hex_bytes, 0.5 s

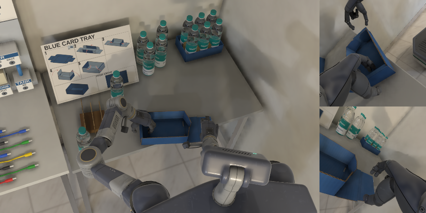R 304 1562 892, 4 91 40, 7 -40 91, 60, tips 15 9 124, 24 84 125, 6 84 125, -10 40 66, -21 39 60. L 26 1602 904, -1 100 0, -100 -1 -9, 50, tips 15 -14 124, 24 -79 125, 6 -79 125, -10 -41 62, -22 -40 57. Base. Camera 1635, 6 84 54, 100 -7 0

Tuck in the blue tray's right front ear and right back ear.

8A48CD8BA9F284B75160C8008008008008008008008008008008008008008008007FD7E08117A480181478A80080080080080080080080080080280A8347F980080D800800800
